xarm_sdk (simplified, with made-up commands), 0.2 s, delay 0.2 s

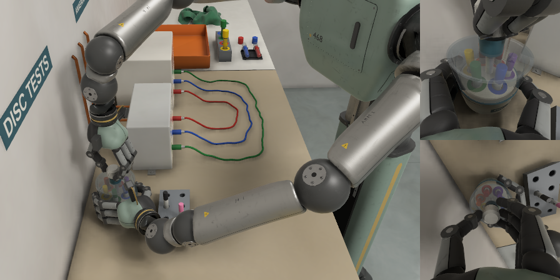R 670 -109 130, 1 0 -100, -76 65 -1, 28, tips 0 -22 144, 23 20 146, 0 23 147, -23 19 146. L 668 -107 38, 19 -95 -25, -98 -20 -1, 94, tips 0 54 145, 23 -55 147, 0 -58 147, -23 -59 147. Base. Camera 778 644 790, -35 -70 -62, -90 44 2
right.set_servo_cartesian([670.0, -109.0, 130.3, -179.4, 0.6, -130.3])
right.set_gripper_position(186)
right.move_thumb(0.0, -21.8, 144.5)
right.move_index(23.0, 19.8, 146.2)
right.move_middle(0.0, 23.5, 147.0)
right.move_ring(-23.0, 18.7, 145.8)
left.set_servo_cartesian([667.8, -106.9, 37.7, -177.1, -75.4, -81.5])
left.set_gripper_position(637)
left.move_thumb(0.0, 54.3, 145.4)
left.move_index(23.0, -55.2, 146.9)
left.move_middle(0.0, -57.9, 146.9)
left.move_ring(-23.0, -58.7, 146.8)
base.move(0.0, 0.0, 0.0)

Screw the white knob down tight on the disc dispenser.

right.set_servo_cartesian([668.3, -110.6, 129.3, -180.1, 0.8, -180.8])
right.set_gripper_position(85)
right.move_thumb(0.0, -17.0, 142.8)
right.move_index(23.0, 19.0, 146.3)
right.move_middle(0.0, 15.1, 144.6)
right.move_ring(-23.0, 16.8, 145.3)
left.set_servo_cartesian([667.8, -106.5, 38.1, -177.1, -75.3, -81.4])
left.set_gripper_position(537)
left.move_thumb(0.0, 33.2, 144.6)
left.move_index(23.0, -43.7, 147.8)
left.move_middle(0.0, -46.6, 147.9)
left.move_ring(-23.0, -47.3, 147.8)
